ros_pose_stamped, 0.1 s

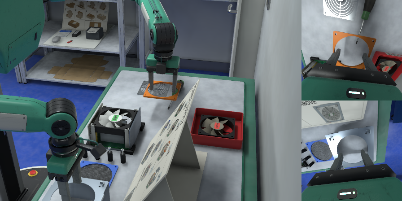R 510 -502 118, 1 0 -100, 0 -100 0, 58. L 628 61 112, 0 0 -100, 100 0 0, 73. Base. Camera 859 -1146 795, -19 84 -52, 98 22 0
right_pose: {position: {x: 0.5097, y: -0.5022, z: 0.1184}, orientation: {x: 1.000, y: 0.002, z: 0.005, w: 0.001}}
right_gripper: {position: 0.0581}
left_pose: {position: {x: 0.6278, y: 0.0612, z: 0.1116}, orientation: {x: -0.708, y: -0.707, z: -0.001, w: 0.001}}
left_gripper: {position: 0.0727}
base: {forward: 0.0000, left: 0.0000, turn_left: 0.000}

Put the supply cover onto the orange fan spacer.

right_pose: {position: {x: 0.5099, y: -0.5021, z: 0.1197}, orientation: {x: 1.000, y: 0.002, z: 0.005, w: 0.001}}
left_pose: {position: {x: 0.5994, y: 0.0157, z: 0.1168}, orientation: {x: -0.708, y: -0.706, z: 0.001, w: 0.002}}
left_gripper: {position: 0.0769}
base: {forward: 0.0000, left: 0.0001, turn_left: 0.000}
